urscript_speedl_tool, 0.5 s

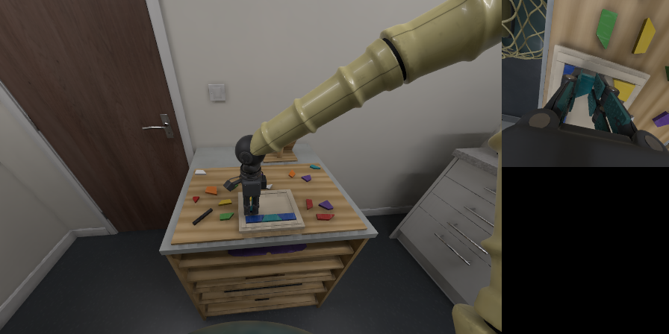R 0 461 406, 0 100 1, -9 -1 100, 22. Base. Camera 531, 0 58 82, 100 0 0

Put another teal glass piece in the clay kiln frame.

speedl(in_tool([0.000, -0.001, 0.004, 0.00, 0.00, 0.00]), a=5)
rq_move(226)
set_base([0.000, 0.000, 0.000])
